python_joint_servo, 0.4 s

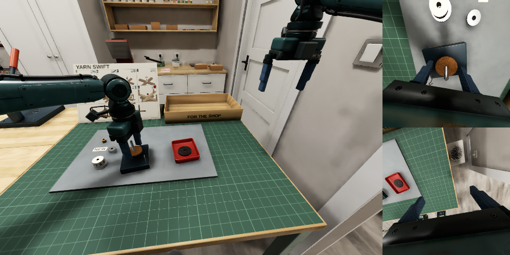R joints 138 39 -124 69 -57 103 -157, 501 -316 259, 1 0 -100, 0 -100 0, 110. L joints 112 32 -110 91 109 -83 132, 496 150 63, 0 0 -100, 98 -21 0, 62. Torso joints 293. Base. Camera 118 -9 381, 83 -8 -54, -10 -99 0
right.servo_j([2.410, 0.684, -2.156, 1.198, -0.998, 1.795, -2.749])
right.gripper.move(0.110)
left.servo_j([1.956, 0.567, -1.919, 1.584, 1.895, -1.440, 2.297])
left.gripper.move(0.062)
torso.move(0.293)
base.move(0.000, 0.000, 0.000)

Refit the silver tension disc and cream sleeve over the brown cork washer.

left.servo_j([2.017, 0.561, -1.867, 1.541, 1.947, -1.538, 2.275])
